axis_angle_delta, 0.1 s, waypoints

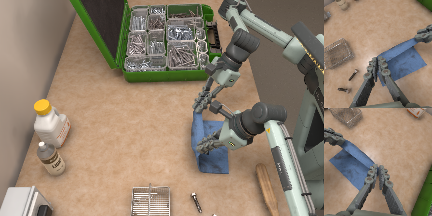R 488 -44 950, 50 25 -83, 44 -90 0, 6. L 489 109 951, 53 -20 -83, -34 -94 0, 3. Camera 568 570 1669, 4 -65 -76, -100 -1 -5

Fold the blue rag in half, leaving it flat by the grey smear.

right position: -1.6 0.1 -0.7; rotation: -0.97 -0.05 -0.24 0.4; gripper: 0.8
left position: -1.1 0.5 -0.7; rotation: 0.85 0.03 0.53 0.6; gripper: 0.0
